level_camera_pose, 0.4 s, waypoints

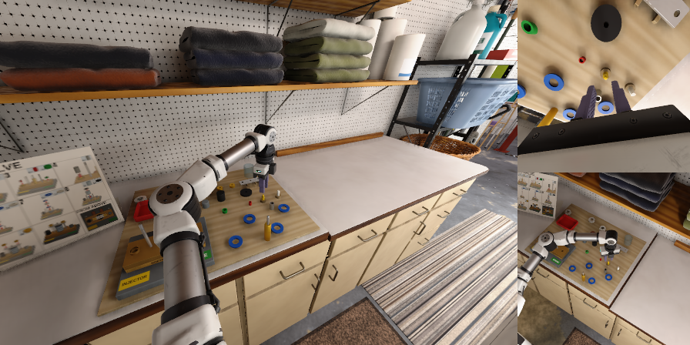R 20 416 583, 0 100 -1, 37 1 93, 29. Base. Camera 505, 0 51 86, 100 0 0
R505604396500600499537501593029 B500500500

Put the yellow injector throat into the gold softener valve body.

R505614398
